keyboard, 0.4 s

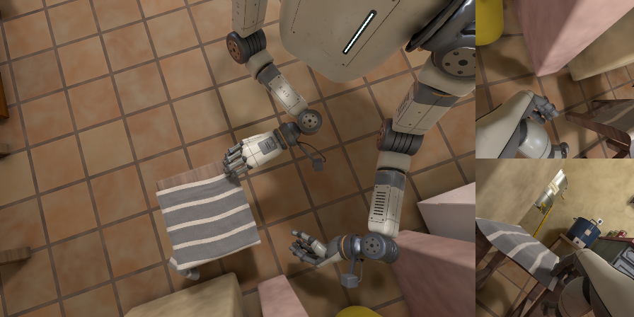R 0 681 76, -54 79 -28, -70 -61 -37, 42, tips 15 19 124, 21 75 125, 4 79 126, -12 75 122, -27 77 109. L 157 734 -120, -76 52 38, -8 -67 74, 46, tips 15 -17 125, 21 -78 126, 4 -79 125, -12 -78 122, -27 -80 109. Camera 977, -1 99 16, 100 1 0

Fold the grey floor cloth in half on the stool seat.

R> a5 s4 k5 q1 j9 x9 thumb 0 5 0 index 0 -7 0 ring 0 -6 0 little 0 -6 0 L> a1 r1 w1 i9 q9 j7 x1 thumb 0 2 1 middle 0 1 0
